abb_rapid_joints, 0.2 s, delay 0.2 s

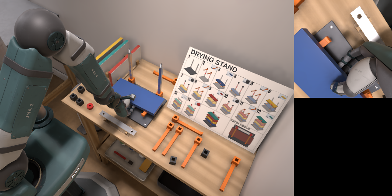R joints -89 37 129 -12 169, 81 497 58, -9 89 -44, 14 -43 -89, 34, tips 15 22 124, 24 71 126, 7 71 125. Torso joints 612. Base. Camera 468 24 874, -33 51 -79, 84 55 1
MoveAbsJ [-88.5,36.8,128.6,-12.4,169.4], vmax, fine, tool0;
g_MoveTo 33.6;
Set_thumb [14.9,22.2,124.0];
Set_index [23.5,70.6,125.6];
Set_middle [6.7,71.0,125.4];
Set_torso [612.1];
Set_base [0.0,0.0,0.0];

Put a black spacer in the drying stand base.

MoveAbsJ [-88.4,33.1,133.2,-10.1,169.2], vmax, fine, tool0;
g_MoveTo 33.1;
Set_thumb [15.1,22.3,123.9];
Set_index [23.6,70.5,125.7];
Set_middle [6.6,71.2,125.2];
